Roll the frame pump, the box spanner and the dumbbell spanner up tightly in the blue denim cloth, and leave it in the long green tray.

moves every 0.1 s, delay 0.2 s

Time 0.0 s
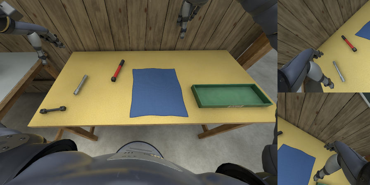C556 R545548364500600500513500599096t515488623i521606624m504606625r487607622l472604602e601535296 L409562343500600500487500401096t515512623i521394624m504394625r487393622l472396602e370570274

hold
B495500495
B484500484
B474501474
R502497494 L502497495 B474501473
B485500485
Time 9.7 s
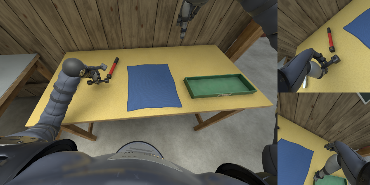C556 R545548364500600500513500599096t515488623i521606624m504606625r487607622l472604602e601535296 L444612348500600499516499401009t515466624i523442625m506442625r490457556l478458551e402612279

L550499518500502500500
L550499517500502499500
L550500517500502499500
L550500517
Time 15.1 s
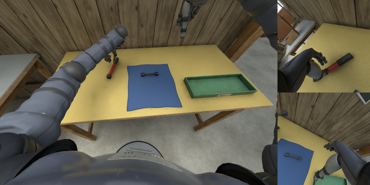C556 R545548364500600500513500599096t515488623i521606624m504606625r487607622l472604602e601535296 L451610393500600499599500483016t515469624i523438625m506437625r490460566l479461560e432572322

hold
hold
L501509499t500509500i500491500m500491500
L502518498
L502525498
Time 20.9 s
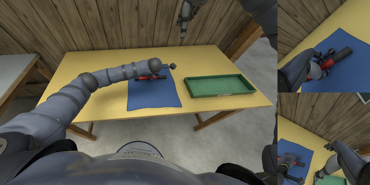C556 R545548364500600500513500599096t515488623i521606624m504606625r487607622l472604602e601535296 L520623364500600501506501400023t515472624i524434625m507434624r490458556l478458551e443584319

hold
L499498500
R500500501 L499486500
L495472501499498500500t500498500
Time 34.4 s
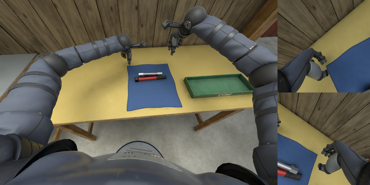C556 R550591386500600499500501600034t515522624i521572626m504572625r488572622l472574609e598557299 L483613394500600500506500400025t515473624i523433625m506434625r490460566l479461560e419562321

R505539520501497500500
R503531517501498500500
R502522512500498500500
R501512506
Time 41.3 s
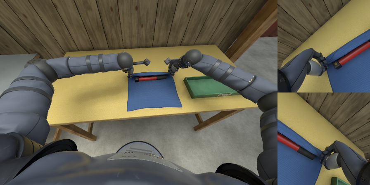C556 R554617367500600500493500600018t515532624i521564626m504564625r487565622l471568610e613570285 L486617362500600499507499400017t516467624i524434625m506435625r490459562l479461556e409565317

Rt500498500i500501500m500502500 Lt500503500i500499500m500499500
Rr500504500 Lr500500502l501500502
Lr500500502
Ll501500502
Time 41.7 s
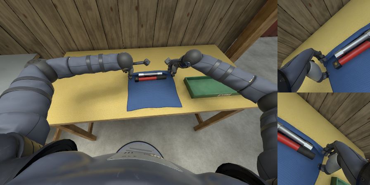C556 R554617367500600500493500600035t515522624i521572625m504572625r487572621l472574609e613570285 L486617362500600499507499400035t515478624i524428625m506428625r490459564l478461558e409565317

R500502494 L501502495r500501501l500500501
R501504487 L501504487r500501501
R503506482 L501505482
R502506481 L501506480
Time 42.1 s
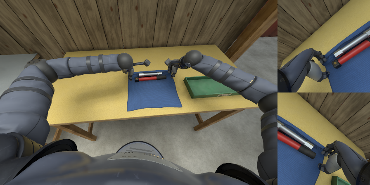C556 R554618364500600500493500600035t515522624i521571625m504572625r487572621l472574609e615570283 L487618359500600499507499400034t515478624i524428625m506428625r490460566l479461559e409566316

R502506479 L501507479
R502507477 L501508477
R503499474 L501499474e500498500
R503486472 L501486471
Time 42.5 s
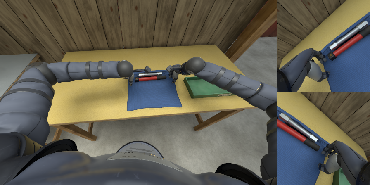C556 R555621355500600500493500600035t515522624i521571625m504572625r487572621l472574609e619571278 L487621350500600499507499400034t515478624i524428625m506428625r490460566l478461560e408569315

R503481466 L502481466
R504484460 L502484460
R504490456 L503489456
R504495454 L504495454e515501506
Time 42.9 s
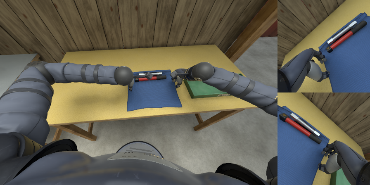C556 R557614340500600500493500600035t515522624i521571625m504572625r487572621l472574609e626568269 L488614335501600500507500400034t515478624i524428625m506428625r490460566l478461560e409567316

R503498459 L504498459e517492509
R503499468 L503499468e516488509
R501499482 L501500482e510490506
R500500494 L500500494e505496502
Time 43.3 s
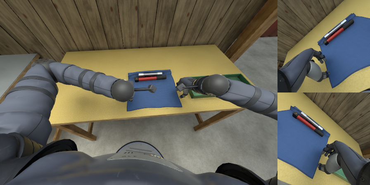C556 R558613322500600500493500600035t515522624i521571625m504572625r487572621l472574609e631566258 L489613317501600500507500400034t515478624i524428625m506428625r490460566l478461560e415565320

hold
L500500500500500500500
hold
Rt500502500i500499500m500499500r500499500l500498500 L501500500t500499500i500501500m500501500
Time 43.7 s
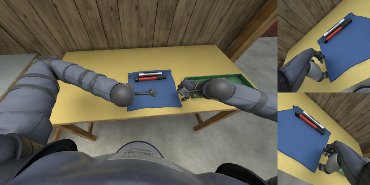C556 R558613320500600500493500600035t515522624i521571625m504572625r487572621l472574609e632566257 L489613315500600500507500400034t515478624i524428625m506428625r490460566l478461560e416564320

R499500509t500505500i500495500m500495500r500495500l500495500 L500500509t500496500i500504500m500504500e496492500
R498501521 L498501520i500504500m500504500e491482499
R496501534t500505499i500498500m500499500 L497501532t500499500i500501500m500501500e487482497
R496501544t499500500i500499500m500499500 L496501541t500491498i499504499m500504499r500500499l501500499
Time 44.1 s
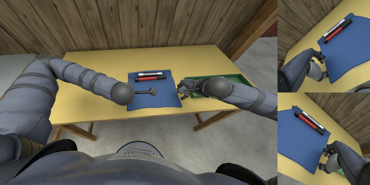C556 R558613325500600500493500600027t515526624i521567625m504568625r487568621l472570609e630566260 L489613320500600500507500400028t515475624i524432625m506432625r490460566l478461560e414560320

R496501549t500505499i500497500m500499500 L496501546t500501500i499500500m500500501r500499500l501500500
R495501550t501512497i500493498m500496499 L496501547t501491498i499505499m500505499r500500499l500500499
R495501551t500499500i499500500m500499500 L496501547t500502501i500499500m500500501r500500501l500500501
R496501550i500503500 L496501547t500492498i500503499m500504498r500500499l500500499
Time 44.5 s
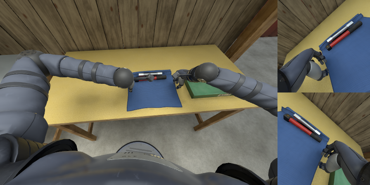C556 R556613345500600499493501600018t515532623i521564625m504566625r487567621l472569609e623568273 L488614339500600499507499400022t515471623i523434625m506434625r490460566l479461559e409557318

R496501549i500504501 L496502546t499504501i501499501m500499500r500500501l500500501
R496501549 L496502545
R496501542 L497501539
R497501532 L498500530m500499501
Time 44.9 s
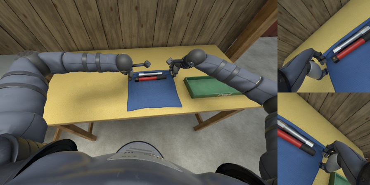C556 R554614368500600499492501600024t515528624i521567625m504566625r487567621l472569609e613569286 L486614360500600499507499400021t515470624i524434625m506435625r490460566l478461560e409558318

R498500519 L499500517
L500500506
hold
R501500499
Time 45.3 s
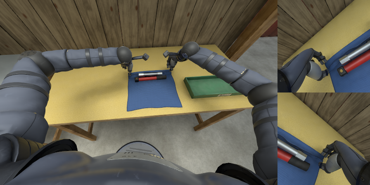C556 R553614377500600499492501600024t515527624i521567625m504566625r487567621l472569609e607568291 L485615369500600499507499400023t515472624i524434625m506434625r490460567l478461560e410558318

hold
hold
R500510503 L500510499
R499520505 L501520499
R499524504 L501523500e502508500
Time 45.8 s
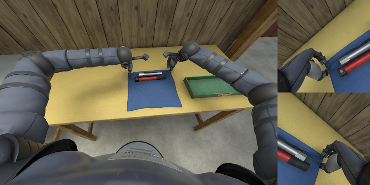C556 R553615377500600500493500600024t515527624i521567625m504566625r487567621l472569609e607569291 L485615369500600500507500400023t515472624i524434625m506434626r490460567l478461560e410559318

R500521502 L500520500
R501512500 L500511499
R500503499
hold
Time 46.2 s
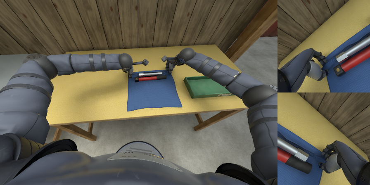C556 R553624378500600499493501600024t515527624i521567625m504566625r487567621l472569609e605573291 L486624368500600500507500400023t515472624i524434625m506434626r490460567l478461560e411562318

L500500500
Ri500499500l500499500 Li500501500m500501500
Rt500504500i500495500m500496500r500496500l500495500 Lt500496501i500505500m500505500
Li500505500m500505500
Rt500504500i500495500m500495500r500495500l500495500 Lt500495500i500506500m500506500
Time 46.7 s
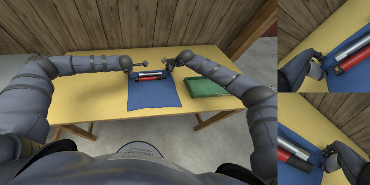C556 R553624378500600500493500600022t515528624i521565625m504565625r487566621l472568609e605573291 L486624368500600500507500400021t515472624i524436626m506435626r490460567l478461560e411562318

Rt500503500i500495500m500495500r500495500l500495500 Lt500494500i500506500m500506500
Rt500503500i500495500m500495500r500495500l500495500 Lt500494500i500506500m500506500
Rt500503500i500495500m500495500r500495500l501495500 Lt500495500i500506500m500506500
Rt500503500i500494500m500495500r500495500l501495500 Lt500494500i500506500m500506500
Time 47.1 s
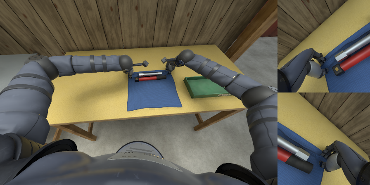C556 R553624378500600500493500600011t515533624i521558626m504558625r487559621l472561609e605573291 L486624368500600500507500400007t515465625i524443626m506443626r490460567l478461560e411562318

Rt500503500i500494500m500495500r500495500l500495500 Lt500494500i500506500m500506500
Rt500504500i500494499m500495500r500495500l500495500 Lt500493500i500507499m500506500
Rt500504500i500494499m500495500r500495500l500495500 Lt500493499m500506499
Rt500504500i500495499m500495500r500495500l500495500 Lt500494498i499503499m500504498
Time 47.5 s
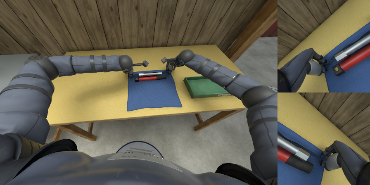C556 R553624379500600500493500600000t515536624i521551626m504552625r487553622l472554609e605573291 L486624368500600500507500400000t515461626i525449626m507448627r490460567l478461560e411562318

Rt500505500m500496500r500495500l500496500 Lt502479492i496509497m498511494r500500498l501500498
Rt500506500r500497500 Lt504466484i494516493m497517490r500500497l501500497
Rt501510497i499494498m500497498 Lt506458477i493520490m497521486r500500497
Rt502525490i498485494m501492496 Lm498520487r500500497l501500497
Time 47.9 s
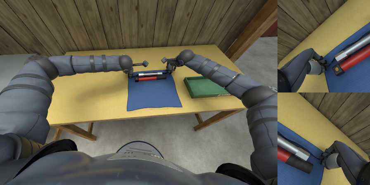C556 R553624379500600500493500600000t515537626i522550626m504548626r487547622l472549609e605573291 L486624368500600500507500400000t514461626i524450626m506450627r490460565l479461558e411562318

Rt505537481i497478490m502489494 Lt506459477r500500497
Rt505539478i497477488m502489493 Lr500500497l501500498
Rm502490494 Lr500500497l500500498
Ll500500498
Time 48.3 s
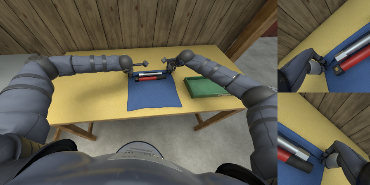C556 R553624379500600500493500600000t515540624i521549625m503545625r487547622l472549609e605573291 L486624368500600500507500400000t514460625i524451625m507450627r490460561l479461555e411562318

Rt505536480 Lr500499497l500500498
Ll500499498
hold
Lr500499499l500499499
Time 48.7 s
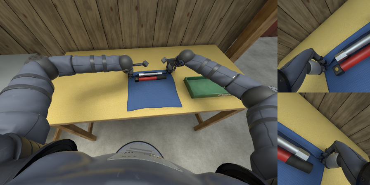C556 R553624379500600500493500600000t516541624i522550625m506547625r487547622l472549609e605573291 L486624368500600500507500400000t514460625i524451625m507450627r490459558l479460552e411562318

Ll500499499
Lr499499499
Lr499499499l500499499
R500494499 L500494501
R500486499 L500486503r500498499
R501479499 L499479504
R501476498 L499476505
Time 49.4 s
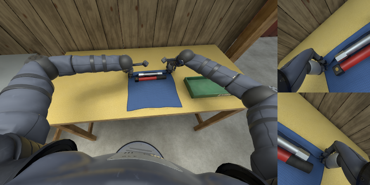C556 R553623378500600500493500600000t516541624i522550625m506547625r487547622l472549609e606572291 L486622369500600500507500400000t514460625i524451625m507450627r490458556l478458551e411561318

R500476498 L499477505
R500478499 L499479505e500488501
R501485500 L499485504e500488501
L500494501e499495500
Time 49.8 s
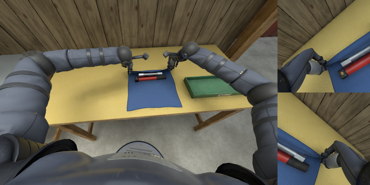C556 R553613378500600500493500600000t516541624i522550625m506547625r487547622l472549609e607567291 L485613371500600500507500400000t514460625i524451625m507450627r490457556l478458551e410556319

R500500499
hold
R500500500
hold
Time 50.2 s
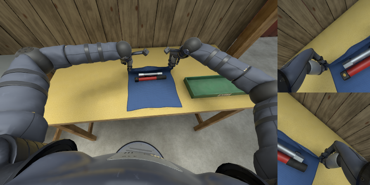C556 R553610378500600500493500600000t516541624i522550625m506547625r487547622l472549609e607566291 L485610371500600500507500400000t514460625i524451625m507450627r490457556l478458551e410555319

hold
hold
R501490495 L500491497
R502480489 L499484493
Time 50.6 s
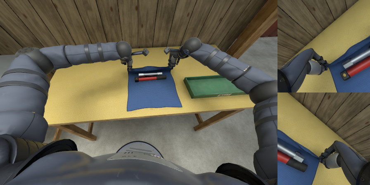C556 R553610378500600500493500600000t516541624i522550625m506547625r487547622l472549609e607566291 L485610371500600500507500400000t514460625i524451625m507450627r490457556l478458551e411555319

R503482481 L500486484
R503492473 L501494477
R503504471 L501504475
R503514473 L502513476
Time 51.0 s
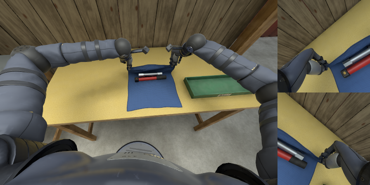C556 R554604372500600500493500600000t516541624i522550625m506547625r487547622l472549609e612564287 L485605367500600500507500400000t514460625i524451625m507450627r490457556l478458551e409554318

R502520478 L502520479
R501523483 L502522483e501507500
R500523488 L502521490
R499522493 L502520495
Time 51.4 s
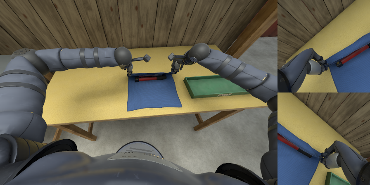C556 R555610361500600500493500600000t516541624i522550625m506547625r487547622l472549609e617568281 L486611357500600500507500400000t514460625i524451625m507450627r490457556l478458551e408557317

R498521497 L502519497
R498519498 L502517499
R499511499 L501510500
hold
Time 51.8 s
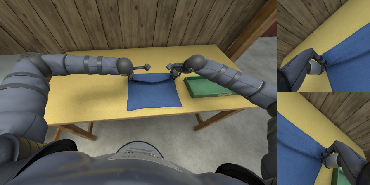C556 R555619358500600500493500600000t516541624i522550625m506547625r487547622l472549609e617571280 L487620354500600500508500400000t514460625i524451625m507450627r490457556l478458551e409561317

hold
hold
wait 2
Rt504535481i496478489m499490494 L500500499t506461479i493519491m497519488
R500501499t502522489i497489495m499498497r499507501l499506501 L500501499t504475488i497509496m499509493r500502502l500501501
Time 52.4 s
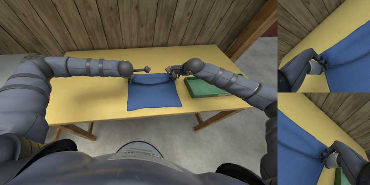C556 R554621358500600500493500600000t516541624i522550625m506547625r487547622l472549609e617572280 L487621354500600500507500400000t514460625i524451625m507450627r490457556l478458551e409561317

R500502498t500498498i499510501m499511499r499516501l498517501 L500502498t502500497i500490501m500491498r500504505l501502505
R500502496t499482500i499519500m499520500r500520501l500523500 L500502496t501516499i500478501m499485498r500501506l501503506
R501502491t499478501i500518500m499519501r500517499 L501502491t500521500i499478500m499480500r500501505l501501507
R502502484i500514499m499515501r501510499l502508499 L502502484i499484499m499485501
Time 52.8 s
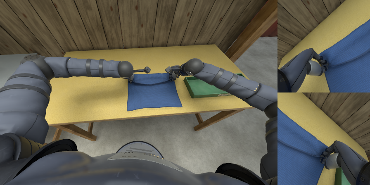C556 R554622357500600500493500600006t516538623i521559626m505557624r487562623l471565610e618572279 L487622353500600500507500400005t516462623i524442626m507442624r490460560l479461555e409562317

R502500477t500494500i500505499m499507500l501503499 L502499475t500507500i499495499m500493500r500500502
R503496470t500499500 L502495469t500501500m500499500r500500502e501499500
R504486465 L502486464t500499500r500500502e502495501
R505478461 L503479459r500500502e504493503
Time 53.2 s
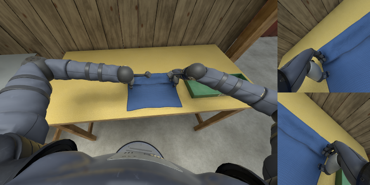C556 R555622347500600500493500600035t515522624i521572625m504572625r487571622l472573609e622572273 L488622343500600500507500400036t515479624i523428625m506428625r490459564l479461559e409563317

R505479457 L503480455e507494505
R505485456 L503485454r500500501
R504491461 L503491460e516499507
R502496470 L503496468e518491508
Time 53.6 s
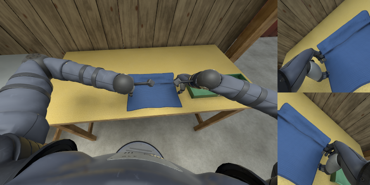C556 R557614329500600500493500600035t515522624i521572625m504572625r487571622l472574609e629567262 L489614324501600500507500400035t515478624i523428625m506428625r490460566l479461559e412561319

R501499484 L501499483e512490505
L500500495
hold
hold
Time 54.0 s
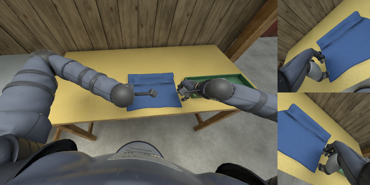C556 R558613320500600500493500600035t515522624i521572625m504572625r487571622l472574609e632566257 L489613315500600500507500400034t515478624i523428625m506428625r490460566l479461559e417559321

R498508496 L502508496e506499502
R497516493 L505517492e511498505
R497522493 L505521493e511503504
R498523495 L503523495
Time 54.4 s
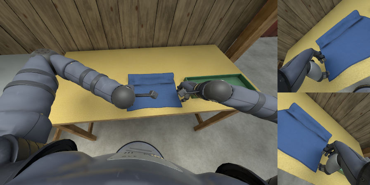C556 R557616319500600500493500600035t515522624i521572625m504572625r487571622l472574609e632567257 L490616314500600500507500400034t515478624i523428625m506428625r490460566l479461559e419558322

R499521497 L501521497
R499516499 L500516499
R500509500 L500509499
R500503500
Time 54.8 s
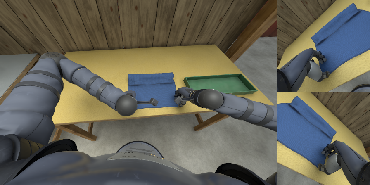C556 R557625317500600500493500600035t515522624i521572625m504572625r487571622l472574609e631571256 L491625312500600500508500400034t515478624i523428625m506428625r490460566l479461559e422563322

Rt500503500i500499500r500496500l500495500 Li501501500
Rt500508499i500497500m500498500
Rt501514497i500494499m500497499 L500503500t501497500i500504500m500504500
R500503502t502524493i500487497m501493498r500498500 L499504501t500496500i500504500m500505500
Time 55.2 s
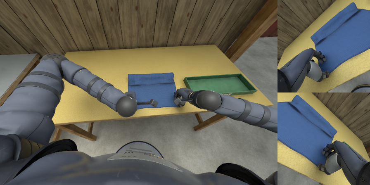C556 R557625318500600500493500600033t515524624i521571625m504571625r487568622l472570609e631571256 L491625313501600500508500400034t515477624i524428625m506428625r490460566l479461559e422563322

R500503502500500500500t503531487i500481494m501490497r500498500l500498500 L499504502i500505500
R500503502t503524490i499483495m500491498r500497500l500497500 L499504503500500501500i500505500m500505500
R500501503i499489497m500493499r500495500l500496500 L499505504t500496500i500505500m500505500
R500501504t498481509i500506503m500503503r500497500 L499505504i500505500m500505500
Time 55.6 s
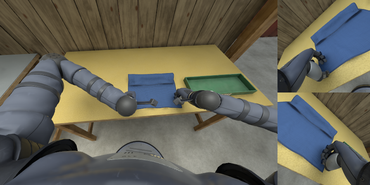C556 R557626319500600500493500600000t517551615i521558622m504562622r488566622l472567609e631572257 L491625313500600500508500400028t514476624i524433625m506433625r490460566l479461559e421563322

R501501505t499485509i501503503m500501503r500495500l500495500 L499505504t501500500i500505500m500505500
R500501504t499489507i501503503m500500503r500495500l500495500 L499505504i500505500m500505500
R500502504t500499502i500501502m500498502r500495500l500495500 L499505504i500505500m500505500
R500503504t500502501i500497501m500497501r500494500l501495500 L499505504i500505500m500505500
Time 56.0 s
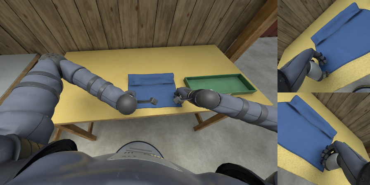C556 R557626320500600501492499600005t515539624i521559625m504560624r487560622l472562609e630572258 L491625315500600500508500400024t514478624i524439625m507439625r490460566l479461559e421563322

R501504505t500504500i500496500m500496500r500495500l501495500 L499505504i500505500m500505500
R501504505t500505500i500495500m500495500r500494500l500495500 L499505504i500506500m500505500
R500504505t500506500i500495500m500495500r500494500l500495500 L499505504i500506500m500506500
Rt500506500i500495500m500495500r500494500l500495500 Li500506500m500506500
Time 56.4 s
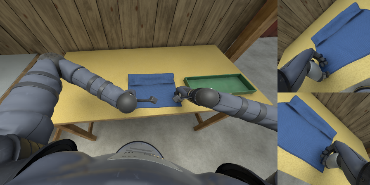C556 R557625321500600500493500600000t515540625i521555625m504555625r487553622l472555609e630572259 L491625317500600500508500400019t515479624i524445626m507445626r490460566l479461559e420562322

Rt500501499i500494499m500495500l500495500 Li500506499m500506500
Ri500494499m500495500 Lt501490499i499504499m499503499
R501504502t502517495i499493498m500498499 L499504501t502475494i497510496m498509495r500500498l500500498
R501500503t504532488i498487494m500495496 L499500503t504463487i495515493m498515491r500500497
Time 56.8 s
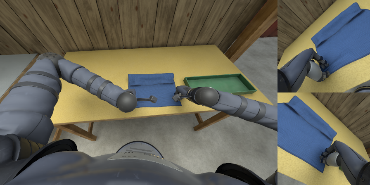C556 R556625322500600500493500600000t514540625i521550626m504549626r487547622l472549609e630572259 L491625317500600500507500400011t515478624i524452625m507451625r490460566l479461559e420562322

R501495504t506544478i498481490m500493494 L499494505t504465485i494516492m499516490r500500497l501500497e499491501
R500489506t507541478i499478489m501491494 L500489505r500500497
R499486505t507538479 L500487504t504467484i494516491m498514491r500500497l501499498
R500487504i498477489m502490495 L499487504t504466484i494515492r500500497l500500498
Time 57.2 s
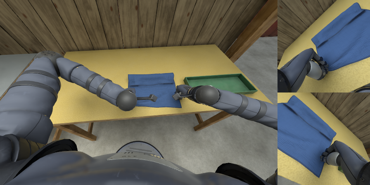C556 R556623323500600500493500600000t513549624i521552626m503551625r487547622l472549609e630571259 L491623318500600500508500400000t515467623i523455624m505456623r490460563l479461556e419559321

R500493502 Lr500500497l500500498
R500498501t501494501i500498499m499499500r500504500l500504500 L500498501l500500498
Ri499498499 Lt504466484r500499497l500499498
Ll500499498
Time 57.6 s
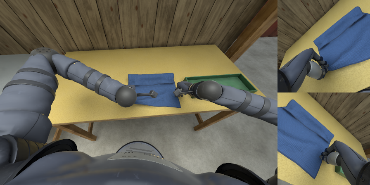C556 R556620324500600500493500600000t514548624i522553626m504551626r487548622l472550609e630570260 L490620319500600500507500400000t515466623i523454624m506455624r490460559l479460554e418557322

Rt502512494i498491496m500496498
Rt502511495i499492497 Lr499499499l500499499
Rt501507497i500495498m500498499 Ll500499499
Rt501501499i500497499m501500500 Lr500499499
